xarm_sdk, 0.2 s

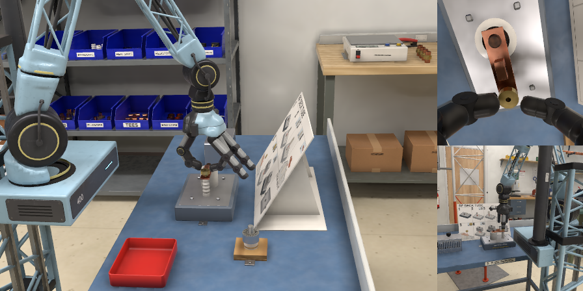R 431 219 927, 0 0 -100, 97 -25 0, 23, tips 0 -24 158, 30 125 157, 0 22 160, -30 125 157. Camera 684 -1120 1520, -15 92 -36, 99 14 -4
arm.set_servo_cartesian([431.3, 219.2, 927.4, -179.7, 0.0, 75.7])
arm.set_gripper_position(127)
arm.move_thumb(0.0, -24.1, 158.3)
arm.move_index(30.3, 124.9, 156.9)
arm.move_middle(0.0, 22.0, 160.1)
arm.move_ring(-30.3, 124.7, 157.0)

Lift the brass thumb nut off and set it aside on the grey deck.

arm.set_servo_cartesian([430.1, 220.0, 927.3, -179.8, 0.0, 52.7])
arm.set_gripper_position(129)
arm.move_thumb(0.0, -23.9, 158.4)
arm.move_index(30.3, 124.9, 157.0)
arm.move_middle(0.0, 22.1, 160.0)
arm.move_ring(-30.3, 125.0, 157.2)
